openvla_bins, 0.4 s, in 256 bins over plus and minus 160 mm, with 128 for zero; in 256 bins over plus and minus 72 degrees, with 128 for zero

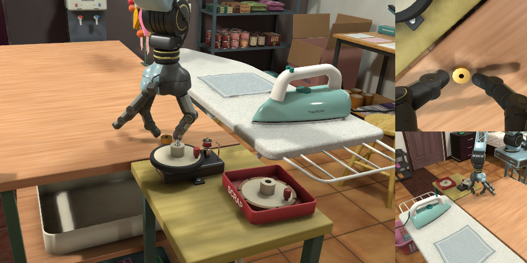R -77 -2 967, -3 91 41, -95 -16 28, 33, tips 0 -30 175, 30 121 160, 0 27 177, -30 121 161. Camera 432, 4 -91 -41

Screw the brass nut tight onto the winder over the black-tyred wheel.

127 133 129 128 129 129 39 128 133 128 128 128 128 128 122 128 128 128 128
